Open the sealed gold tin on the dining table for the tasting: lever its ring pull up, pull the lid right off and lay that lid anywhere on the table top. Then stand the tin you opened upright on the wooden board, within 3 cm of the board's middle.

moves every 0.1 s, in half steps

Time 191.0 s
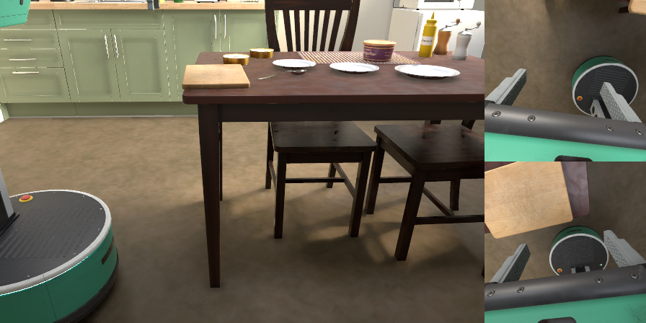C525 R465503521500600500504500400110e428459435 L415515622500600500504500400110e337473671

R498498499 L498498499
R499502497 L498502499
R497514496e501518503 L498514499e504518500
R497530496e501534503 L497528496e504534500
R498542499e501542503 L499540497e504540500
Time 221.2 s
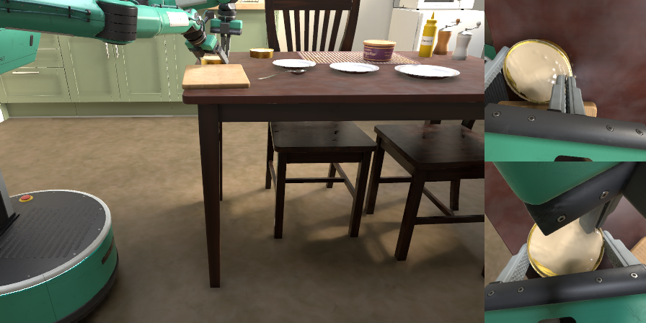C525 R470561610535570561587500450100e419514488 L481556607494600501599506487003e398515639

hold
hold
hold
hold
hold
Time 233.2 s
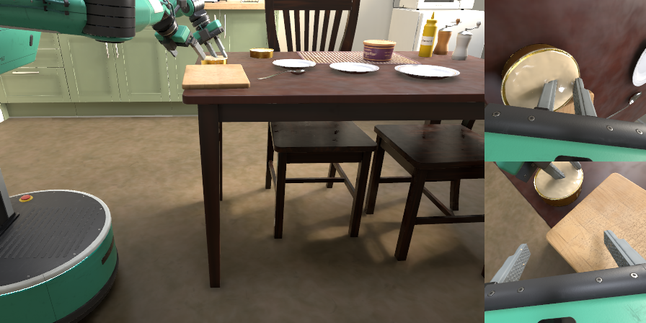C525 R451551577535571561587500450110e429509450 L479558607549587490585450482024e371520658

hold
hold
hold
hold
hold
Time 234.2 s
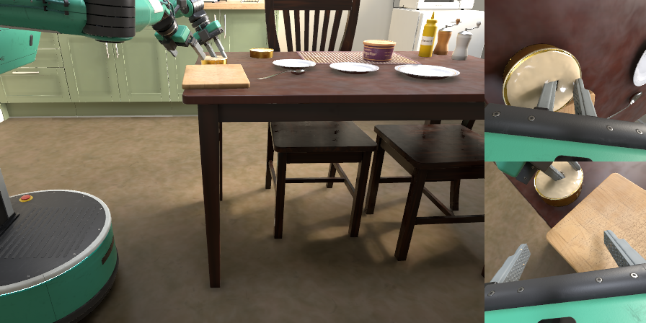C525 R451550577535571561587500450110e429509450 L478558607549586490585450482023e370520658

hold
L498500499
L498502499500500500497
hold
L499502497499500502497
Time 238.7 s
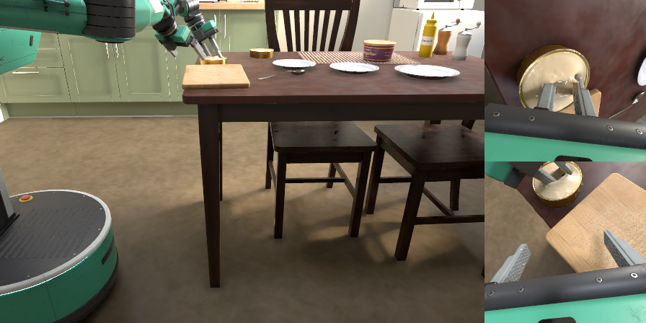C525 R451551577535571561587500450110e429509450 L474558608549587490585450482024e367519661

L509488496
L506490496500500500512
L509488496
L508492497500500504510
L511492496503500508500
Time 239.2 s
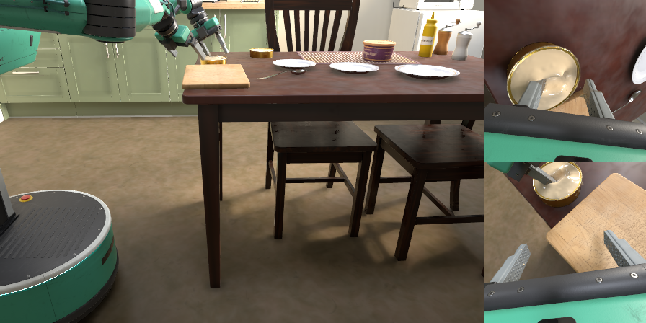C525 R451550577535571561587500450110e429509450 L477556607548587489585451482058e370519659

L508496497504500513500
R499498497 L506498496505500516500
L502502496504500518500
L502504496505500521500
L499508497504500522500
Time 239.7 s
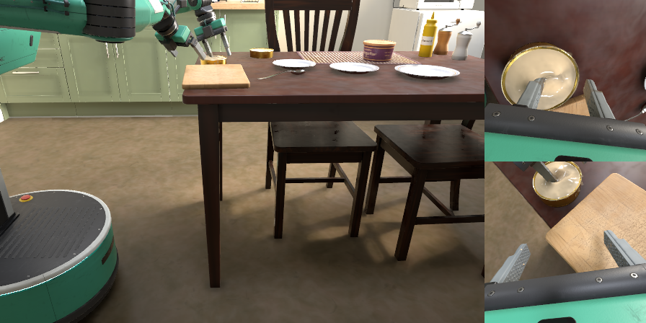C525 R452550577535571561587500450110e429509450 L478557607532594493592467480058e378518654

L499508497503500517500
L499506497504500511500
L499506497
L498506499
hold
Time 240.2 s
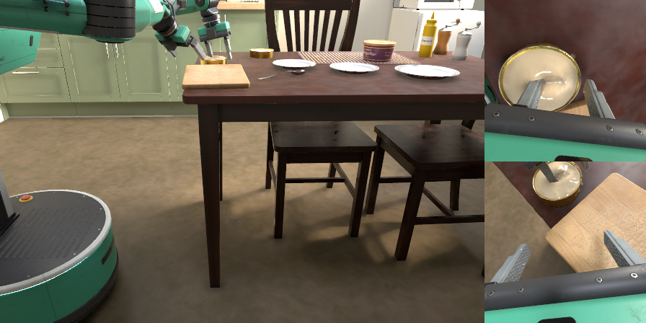C525 R452551577535571561587500450110e429509450 L478559607524597495595476479058e382519651

hold
hold
hold
hold
hold
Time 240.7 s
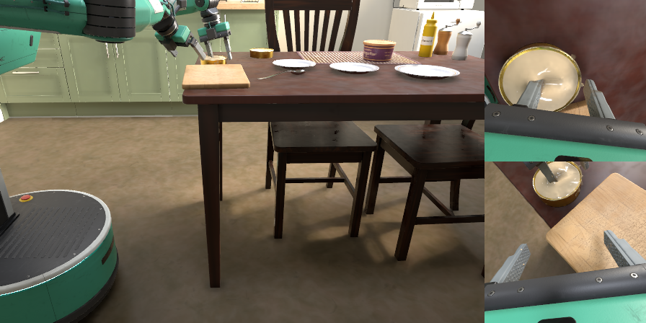C525 R451551577535571561587500450110e429509450 L478560607524597495595476480057e382519651

hold
hold
hold
hold
hold
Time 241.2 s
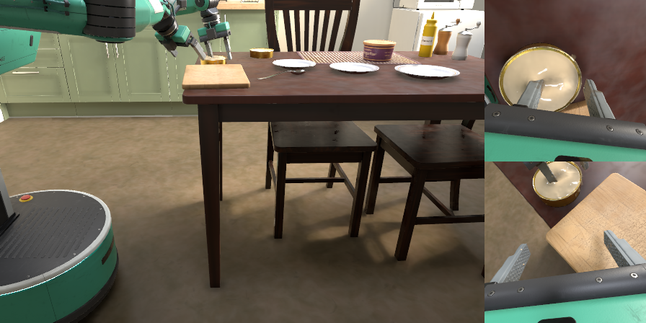C525 R452550577535571561587500450110e429509450 L478560607524597495595476480058e382519651

hold
hold
hold
hold
hold
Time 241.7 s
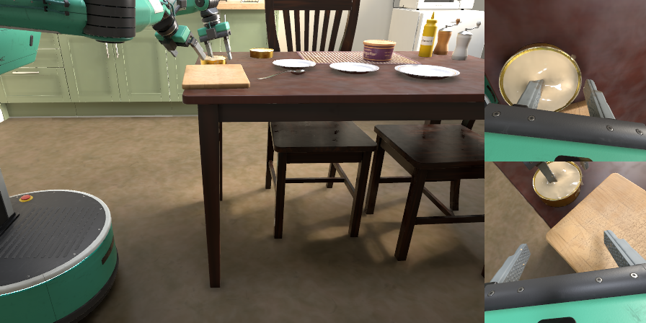C525 R452551577535571561587500450110e429509450 L478559607524597495595476480058e382519651

hold
hold
hold
hold
hold
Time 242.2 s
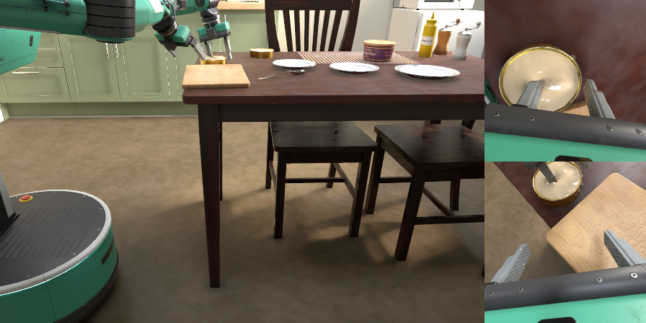C525 R451550577535571561587500450110e429509450 L478560607524597495595476480058e382519651

hold
hold
hold
hold
hold
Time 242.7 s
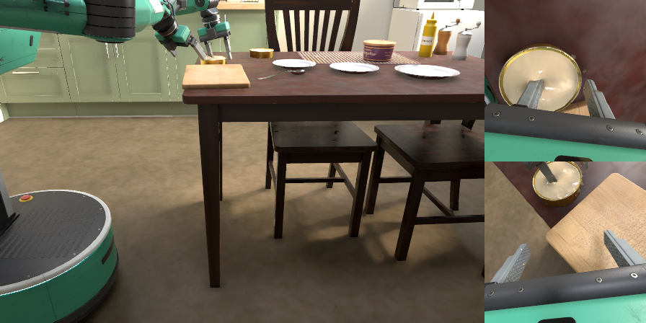C525 R451550577535571561587500450110e429509450 L478560607524597495595476480058e382519651

hold
L499500497
L498502499
L498504499
L498504499
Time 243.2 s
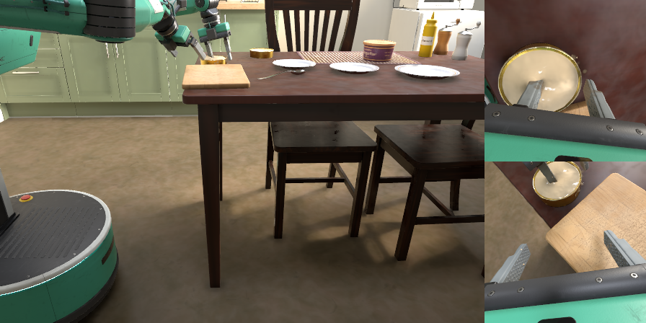C525 R451550577535571561587500450110e429509450 L478560607524597495595476480058e382519651

L498506499
L498508499
hold
hold
hold
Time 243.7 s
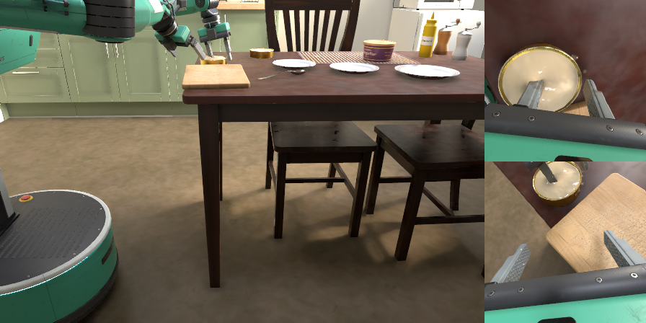C525 R451550577535571561587500450110e429509450 L478560607524597495595476480057e382519651

hold
hold
hold
hold
hold
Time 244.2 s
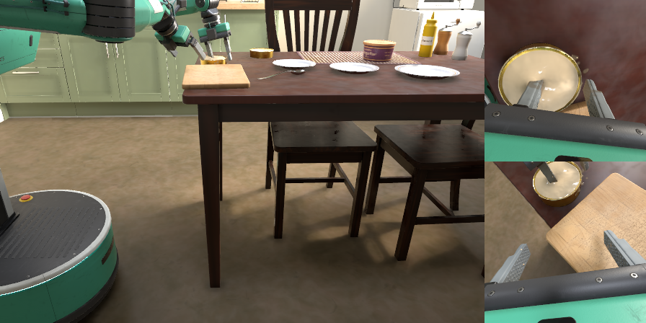C525 R451550577535571561587500450110e429509450 L478560607523597495595476480057e382519651

L498504499
L498500499
L501500498
L504500497
L506500496
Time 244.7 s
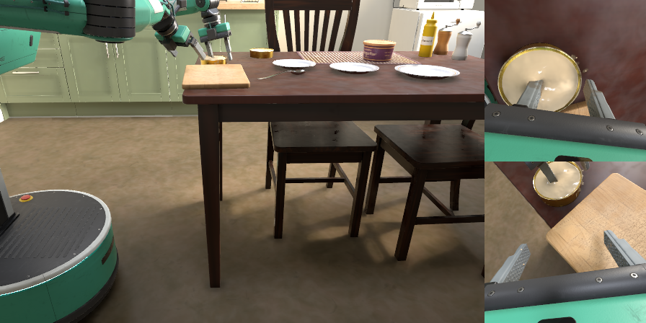C525 R451550577535571561587500450110e429509450 L479560607523597495595476480058e383519651

L506500496
L506500496
L506500496
L506500496
L506500496
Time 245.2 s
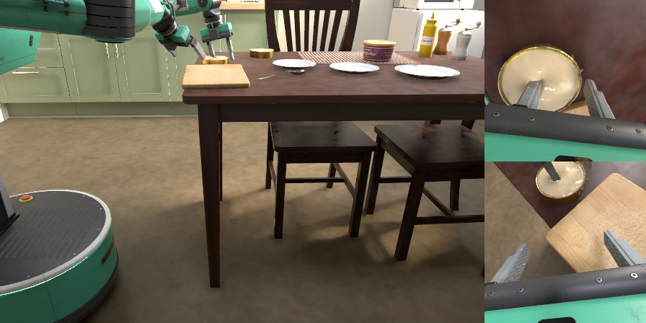C525 R451550577535571561587500450110e429509450 L480560607523597495595476480058e384519650

L504500496
L504500496
L504498496
L506498496e506492496
L506496496e506492496
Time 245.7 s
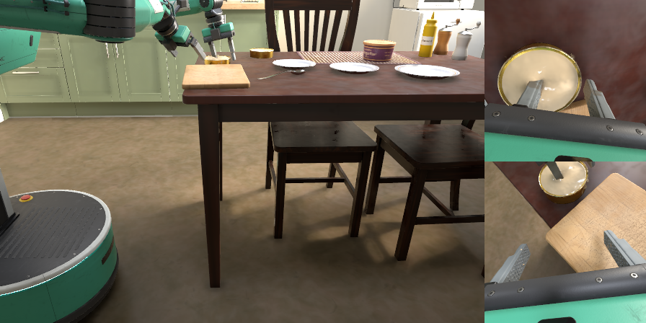C525 R452550577535571561587500450110e429509450 L482560606524597495595476479058e386518649

L504494497e507500495
L504494497
L504492496
L504492496
L504492496
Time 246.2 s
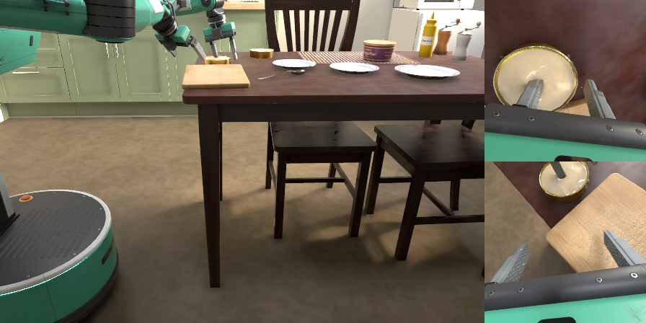C525 R451550577535571561587500450110e429509450 L483559606524597495595476480058e386518648

L504492496
L504492497
hold
hold
hold
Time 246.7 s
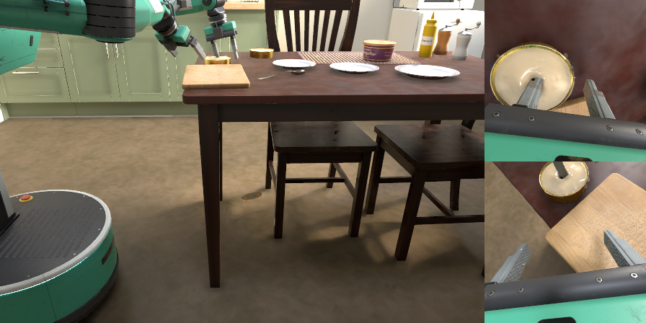C525 R452550577535571561587500450110e429509450 L484559606524597495595476479058e387518648

L499496497
hold
L498498499
hold
hold
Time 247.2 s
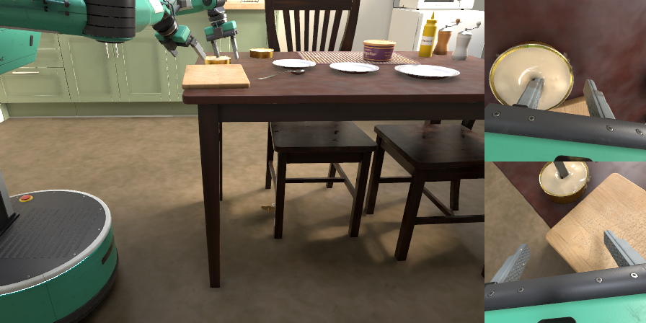C525 R452550577535571561587500450110e429509450 L484559605524597495595476480058e387518648

hold
hold
hold
hold
hold
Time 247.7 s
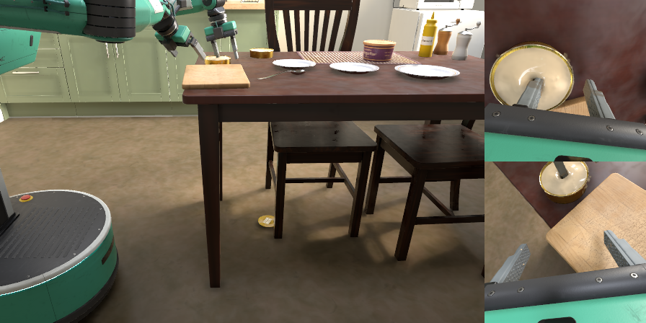C525 R452551577535571561587500450110e429509450 L484559606524597495595476480058e387518648

hold
hold
hold
hold
hold
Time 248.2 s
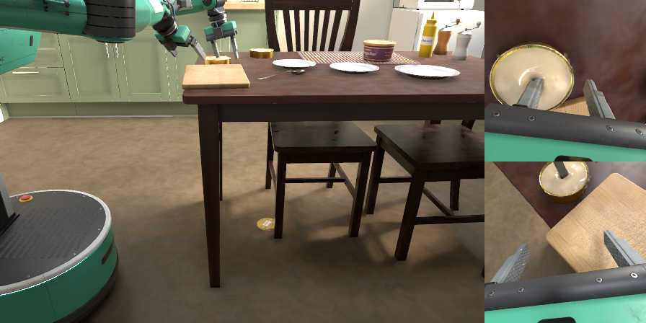C525 R451550577535571561587500450110e429509450 L484559606524597495595476480058e387518648

L499494497
L499490497
L498488499
L498488499
L498486499
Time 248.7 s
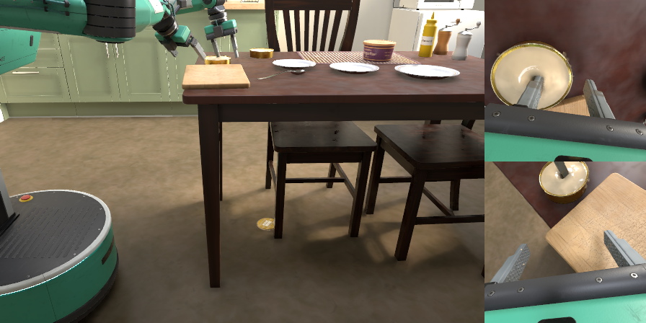C525 R452551577535571561587500450110e429509450 L484557606524597495595476480058e387517648

L496486498
L496486498
L498486499
L499486497
L499486497
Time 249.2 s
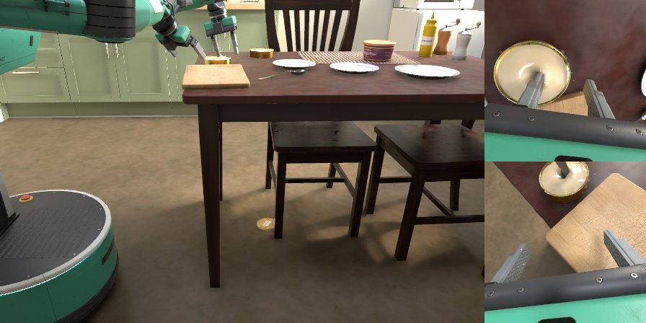C525 R452550577535571561587500450110e429509450 L484554606524597495595475480058e388516648

L498488499
L498488499
L496490498
R495498493 L496492498
R476496463 L498494499
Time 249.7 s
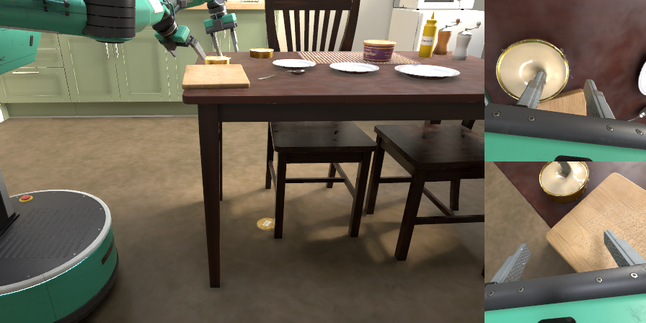C525 R451551577535571561587500450110e429509449 L484552606524597495595476480058e388516648

R456492431 L499494497
R447490415e496496419
R445492414e492494422 L495492497
R446492417e489498420 L482474500
R446494417e485500419 L467458499500498500500
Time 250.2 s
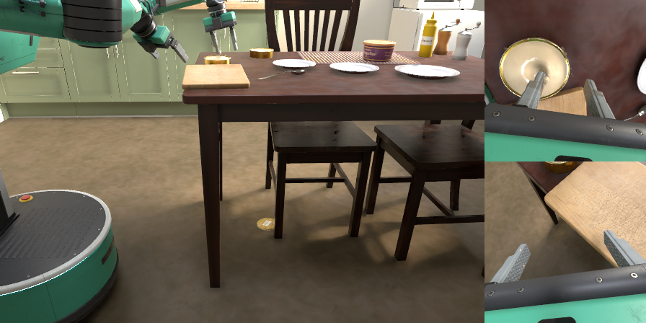C525 R438549555536570561587500450110e427508429 L483549606524597495595476480058e387515648

R445492414e481500419 L445458502499494497500
R445492414e477498421 L431470508500490496500
R446492417e474498419 L416486516500486496500
R448494417e470496422 L405498519499482493500
R446494417e465494418 L398500520500480491500
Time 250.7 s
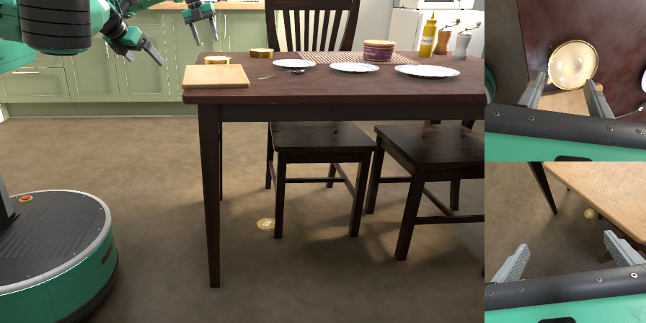C525 R424547532535570562587500450110e420508407 L463543609529596498595471490058e371512660

R450492421 L398498520500480491500
R469496451 L398500520499480493500
L399500523499480493500
R498500499 L398502525499480493500
L397502522499480493500
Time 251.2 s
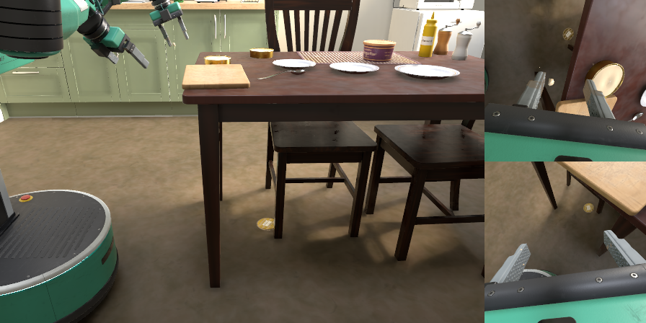C525 R417546522535571561587500450110e415507396 L435544615537593504592463509058e342505670

L398500520502480492500
R499498497 L405498519502480492500
L441498510
L481498502
L498500499499500502500
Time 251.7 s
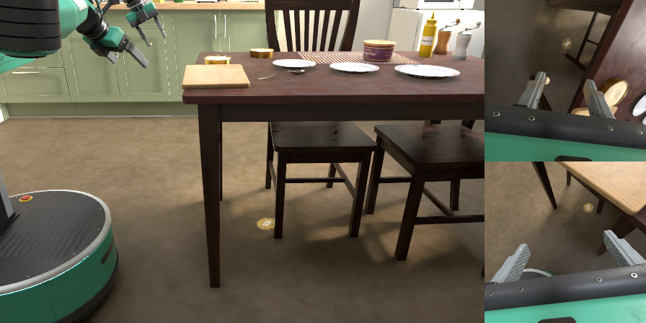C525 R417546521535571561587500450110e415507396 L416544619542590510588457520058e321495672

hold
hold
hold
hold
hold
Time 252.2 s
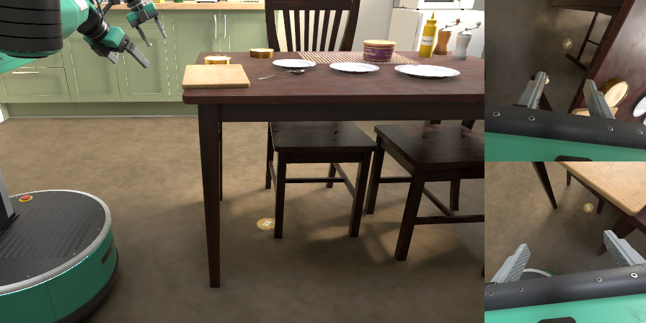C525 R417546522535571561587500450110e415507396 L416544619541591510588458520058e321495672

hold
hold
hold
hold
hold
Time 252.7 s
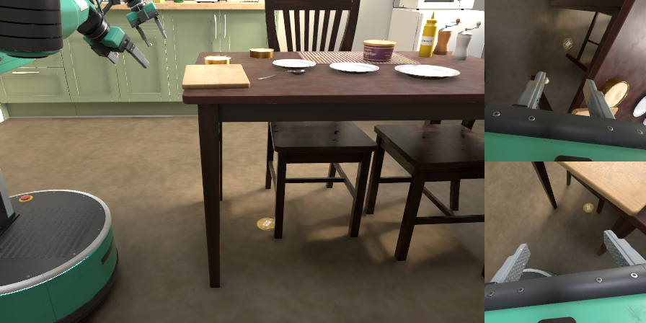C525 R417546522535571561587500450110e415507396 L416544619541591510588458520058e321495672

hold
hold
hold
hold
hold
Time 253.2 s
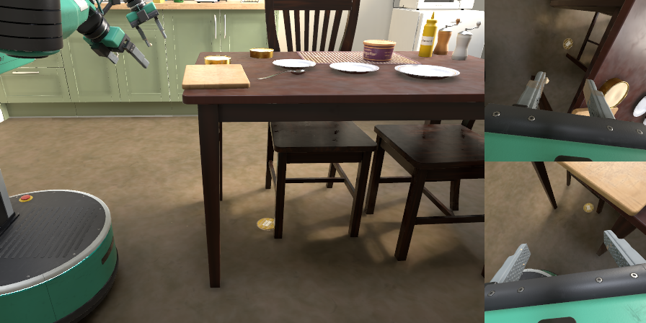C525 R417546522535571561587500450110e415507396 L416544619541591510588458520058e321495672

hold
hold
hold
hold
hold
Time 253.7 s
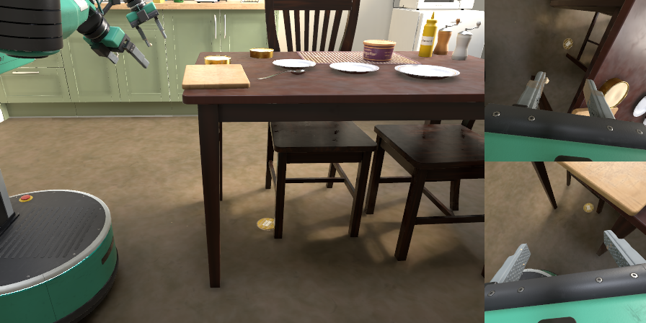C525 R417546522535571561587500450110e415507396 L416544619541591510588458520058e321495672

hold
hold
hold
R499502497 L498502499
R499510497e499512497 L498510499e504514500
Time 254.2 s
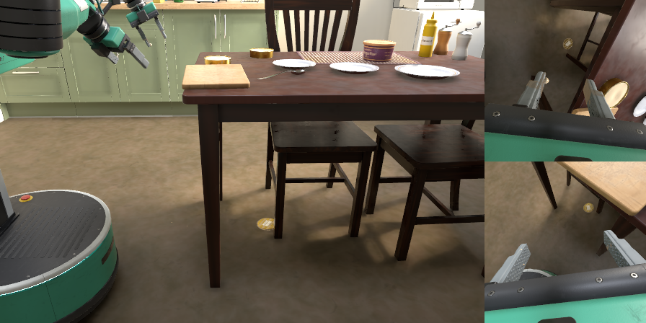C525 R417547522535571561587500450110e415507396 L416544619541591510588458520058e321495672

R498516499e500520500 L499516497e504524500
R498522499e500524500 L499520497e504530500
R498526499e500528500 L498524499e503532499
R498532499e498536499 L498532499e502538501
R498538499e501542498 L498538499e503536499
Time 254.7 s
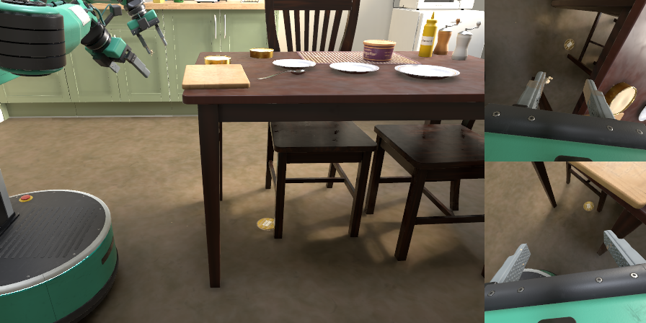C525 R417554522535571561587500450110e415515396 L416552619541591510588458520058e321503672

R499546497e498544499 L499544497e503536499
R497546496e498544499 L498546499e503540499
R496540498e498542499 L499538497e503542499
R498534499e500538500 L498532499e503538499
R498534499e500534500 L498532499e503536499
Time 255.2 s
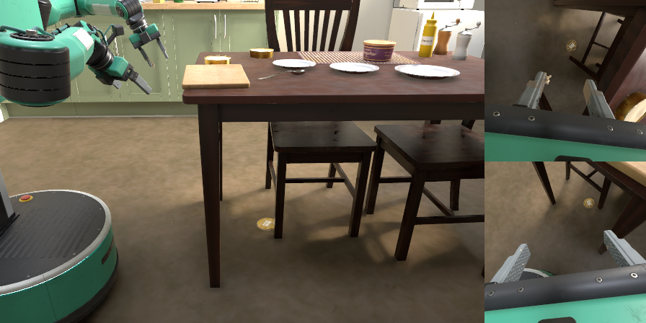C525 R417566522535571561587500450110e415527396 L416564619541591510588458520058e321513672

R498534499e500534500 L498534499e503536499
R498530499e500534500 L499530497e504534500
R499530497e498534499 L499530497e503534499
R499530497e501532498 L498528499e503534499
R498534499e500534500 L498532499e502538501
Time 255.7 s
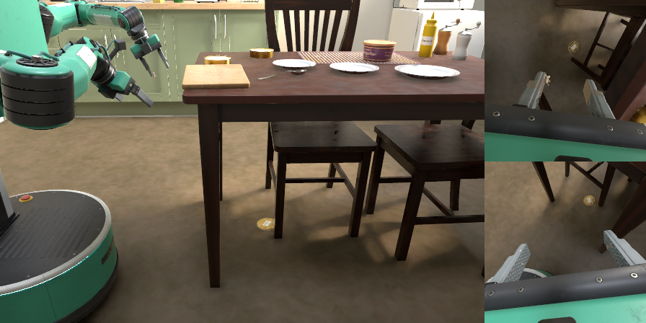C525 R417575521535571561587500450110e415536396 L416573619541591510588458520058e321523672

R498536499e500538500 L498536499e503540499
R498536499e500538500 L499532497e504538500
R498534499e500536500 L499534497e503536499
R498534499e500536500 L498534499e503536499
R499532497e499534497 L498532499e502538501
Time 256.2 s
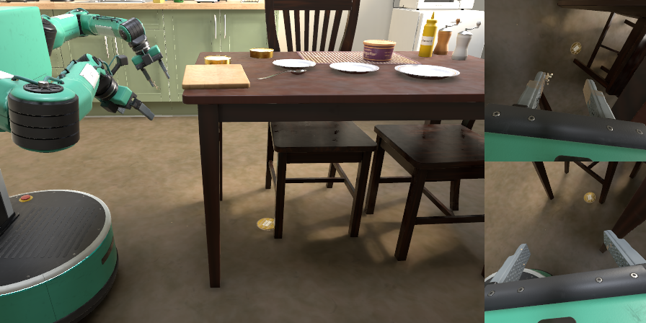C525 R417586522535571561587500450110e415546396 L416583619541591510588458520058e321533672

R499534497e499536497 L498532499e502538501
R498536499e500538500 L498536499e503536499
R498534499e500536500 L498532499e503536499
R498532499e500534500 L499532497e503536499
R498532499e500534500 L499532497e503536499
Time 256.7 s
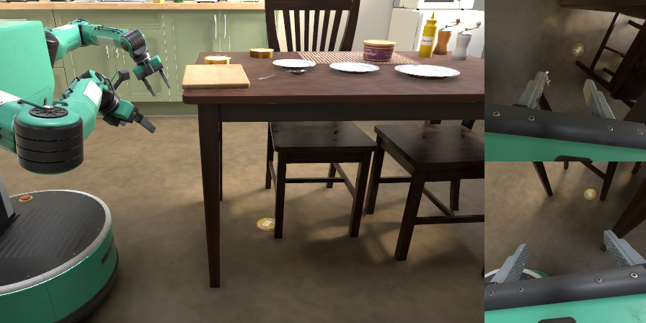C525 R417596521535571561587500450110e415556396 L416593619541591510588458520058e321543672

R498534499e500536500 L498532499e503536499
R498536499e498538499 L498534499e501538498
R498532499e501536498 L498532499e503536499
R499532497e500534500 L501532498e503534499
R499536497e501536498 L498536499e503538499
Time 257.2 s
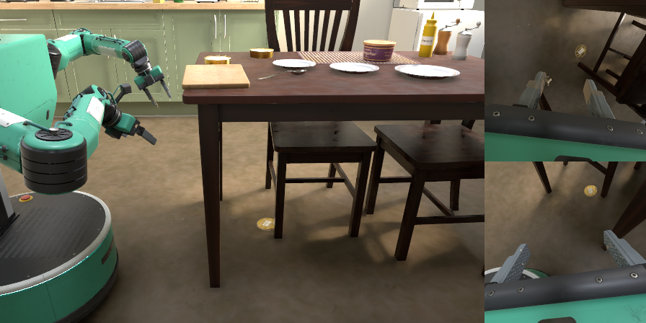C525 R417605521535571561587500450110e415566396 L416603619541591510588458520058e321553672

R500540500e500542500 L498540499e502544501
R500538500e500542500 L498538499e502544501
R498536499e500538500 L501534498e503540499
R498538499e498538499 L499536497e503538499
R498534499e498534499 L498532499e501536498
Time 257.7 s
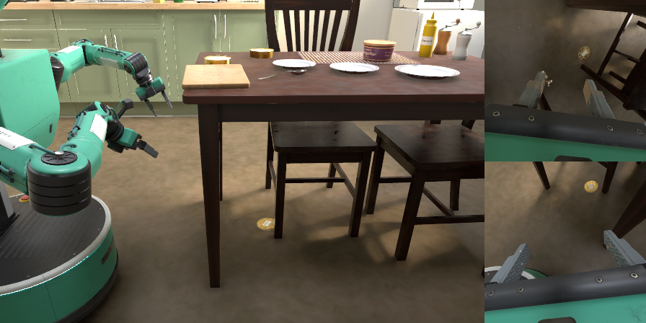C525 R417617522535571561587500450110e415577396 L416614619541591510588458520058e321564672

R498528499e500530500 L498526499e502530501
R498526499e501528498 L498526499e502528501
R499524497e501528498 L498526499e503528499
R499530497e501532498 L498530499e502534501
R500536500e500538500 L498536499e502542501
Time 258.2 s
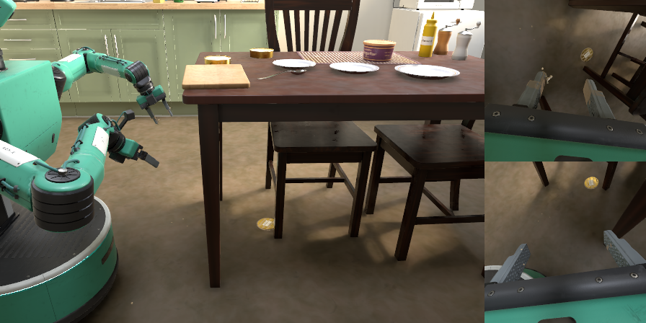C525 R417625521535571561587500450110e415585396 L416623619541591510588458520058e321572672

R500540500e500542500 L500538500e503542499
R498536499e500540500 L501534498e503538499
R498538499e500540500 L499536497e503540499
R498540499e500542500 L498540499e502542501
R498540499e498542499 L500540500e502542501
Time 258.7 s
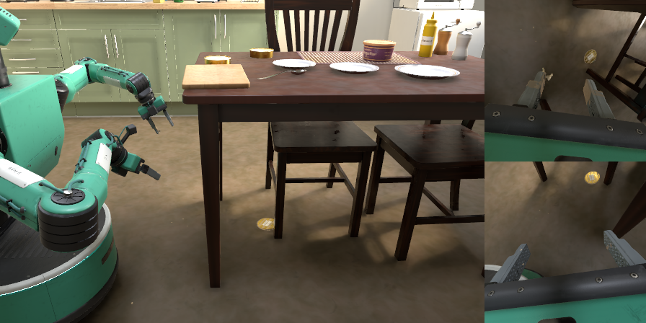C525 R417636521535571561587500450110e415597396 L416634619541591510588458520058e321584672

R498532499e498534499 L500532500e501538498
R501530498e500530500 L498528499e502532501
R501528498e500530500 L498526499e502530501
R498524499e500528500 L498522499e503532499
R498518499e502522501 L498516499e502532501
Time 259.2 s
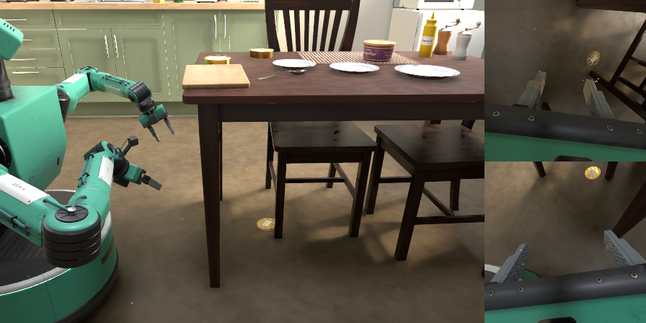C525 R417645521535571561587500450110e415606396 L416642619541591510588458520058e321593672

R500510500 L501510498e503520499
Le503508499
L498500499
hold
hold
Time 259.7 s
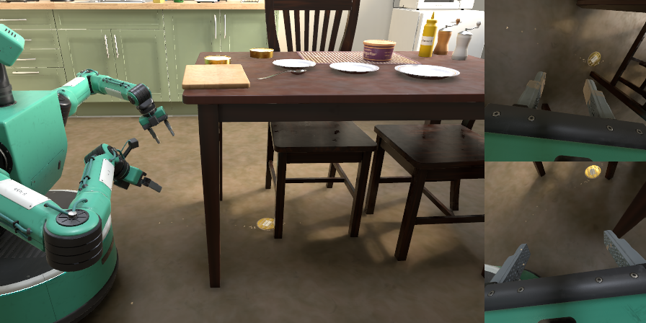C525 R417646521535571561587500450110e415607396 L416644619541591510588458520058e321595672

R498500499
hold
hold
hold
hold
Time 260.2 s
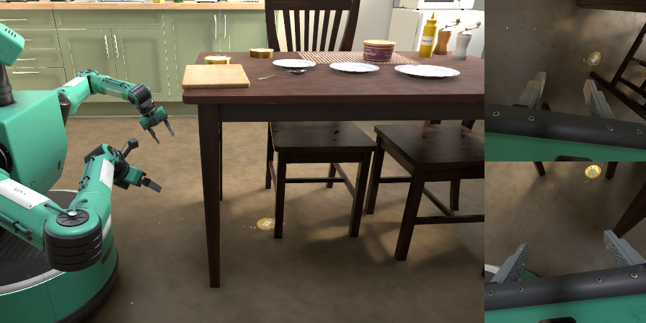C525 R417646521535571561587500450110e415607396 L416644619541591510588458520058e321595672

R498502499 L500502500
R498514499e498516499 L500514500e502518501
R500530500e498532499 L498528499e501532498
R501536498e498538499 L501534498e501534498
R498530499e501532498 L501528498e503528499
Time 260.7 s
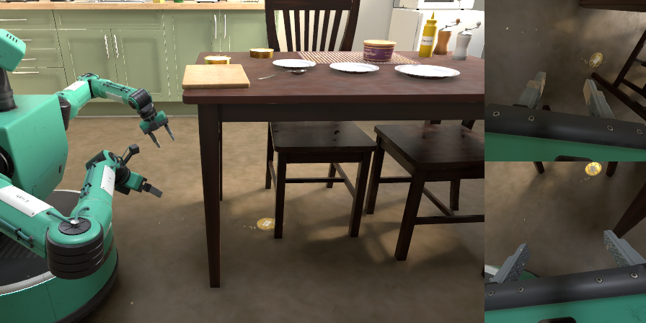C525 R417652521535571561587500450110e415613396 L416650619541591510588458520058e321601672

R498516499e500520500 L498516499e502524501
Re501508498
hold
hold
hold
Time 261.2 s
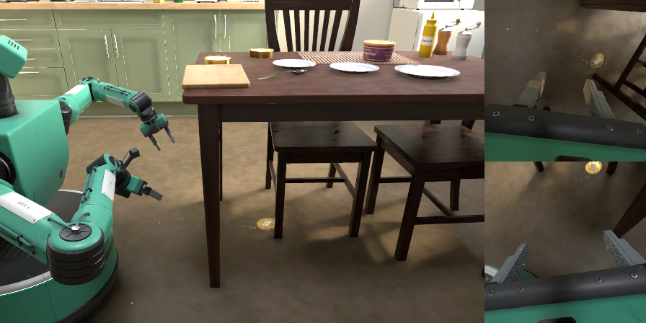C525 R417654521535571561587500450110e415615396 L416652619541591510588458520058e321604672

hold
hold
hold
hold
hold
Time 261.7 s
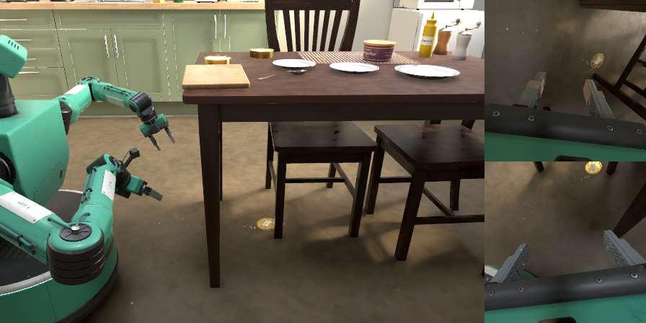C525 R417654521535571561587500450110e415615396 L416652619541591510588458520058e321604672

hold
hold
hold
hold
hold
